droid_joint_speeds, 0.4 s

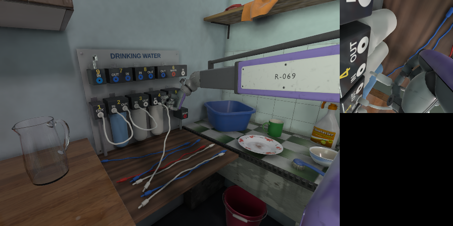R joints 19 84 219 49 -82 84, 799 -62 250, 37 93 -7, 3 -9 -100, 0, tips 18 39 104, 20 54 103, 7 32 70, -8 29 64, -17 31 56. Torso joints 708. Base. Camera 128 370 462, 77 -56 -31, -60 -80 -3

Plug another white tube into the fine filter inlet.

[0.00, 0.00, 0.001, 0.01, 0.02, -0.01, 1.00, -0.005, -0.029, 0.030, -0.005, 0.025, 0.030, 0.000, 0.001, -0.004, 0.000, 0.000, 0.000, 0.002, 0.000, -0.002, 0.000, 0.000, 0.000, 0.000]
